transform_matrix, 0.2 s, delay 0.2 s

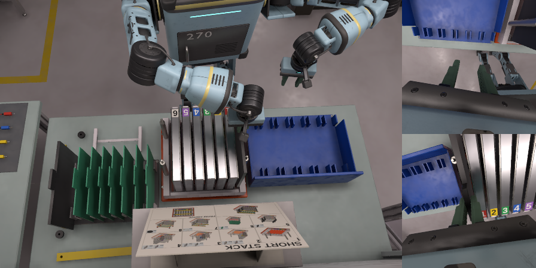R 451 38 1100, 0 0 -100, -10 -99 0, 10. L 300 252 1099, 0 0 -100, -27 -96 0, 39. Base. Camera 845 -177 2119, -36 7 -93, 16 99 1
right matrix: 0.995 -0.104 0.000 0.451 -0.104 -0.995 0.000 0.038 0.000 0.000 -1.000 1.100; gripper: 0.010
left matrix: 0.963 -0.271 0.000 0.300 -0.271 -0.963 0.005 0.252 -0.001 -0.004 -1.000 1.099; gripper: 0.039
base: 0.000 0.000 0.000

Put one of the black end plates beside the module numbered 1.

right matrix: 0.995 -0.104 0.000 0.450 -0.104 -0.995 0.000 0.038 0.000 0.000 -1.000 1.078; gripper: 0.000
left matrix: 0.963 -0.271 0.002 0.299 -0.271 -0.963 0.005 0.252 0.001 -0.005 -1.000 1.100
